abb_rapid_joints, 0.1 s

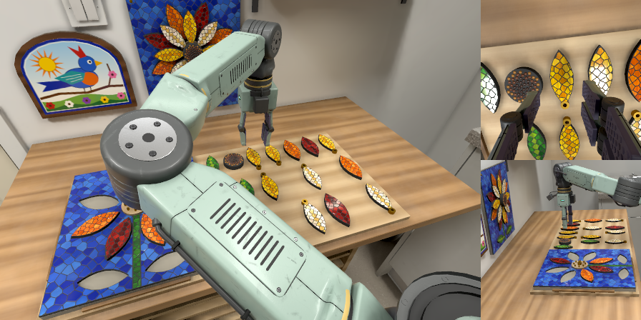R joints -44 109 84 89 72 96 -40, 762 -29 91, 1 0 -100, -12 -99 -1, 48. Torso joints 579. Base. Camera 243 180 485, 72 -24 -65, -31 -95 1
MoveAbsJ [-43.9,108.8,83.8,89.3,71.6,96.0,-40.3], vmax, fine, tool0;
g_MoveTo 47.7;
Set_torso [579.2];
Set_base [0.0,0.0,0.0];

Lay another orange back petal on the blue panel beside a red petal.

MoveAbsJ [-37.7,109.4,84.9,87.7,70.8,95.1,-47.2], vmax, fine, tool0;
Set_base [-0.1,-0.1,0.0];
